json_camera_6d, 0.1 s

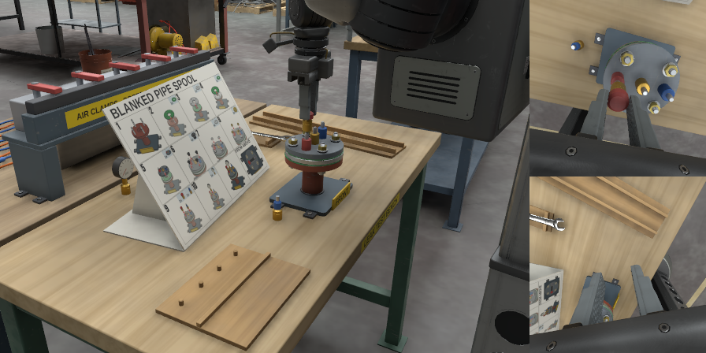R 235 -354 1277, 0 91 42, 100 -3 6, 32. L 91 -136 1061, 0 91 42, 48 -37 80, 23. Base. Camera 541, 0 -91 -42
{"right": {"position": [0.235, -0.354, 1.277], "rotation": [-0.064, -0.423, 0.904, 0.998, -0.026, 0.058], "gripper": 0.032}, "left": {"position": [0.091, -0.136, 1.061], "rotation": [-0.878, -0.202, 0.434, 0.479, -0.370, 0.796], "gripper": 0.023}, "base": [0.000, 0.000, 0.000]}

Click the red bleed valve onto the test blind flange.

{"right": {"position": [0.234, -0.354, 1.277], "rotation": [-0.064, -0.423, 0.904, 0.998, -0.027, 0.058], "gripper": 0.032}, "left": {"position": [0.091, -0.129, 1.064], "rotation": [-0.878, -0.203, 0.434, 0.479, -0.371, 0.795], "gripper": 0.000}, "base": [0.000, 0.000, 0.000]}
